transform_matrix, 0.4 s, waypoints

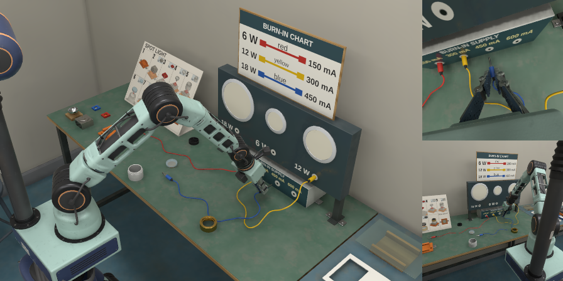R 654 -168 52, 48 -1 -88, -1 -100 0, 12. Base. Camera -380 -1050 1229, 54 61 -58, 74 -67 -1
matrix: 0.878 -0.008 0.478 0.654 -0.006 -1.000 -0.006 -0.168 0.478 0.002 -0.878 0.052; gripper: 0.012
base: 0.000 0.000 0.000

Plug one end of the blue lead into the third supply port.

matrix: 0.878 -0.008 0.479 0.663 -0.006 -1.000 -0.005 -0.173 0.479 0.002 -0.878 0.050; gripper: 0.000
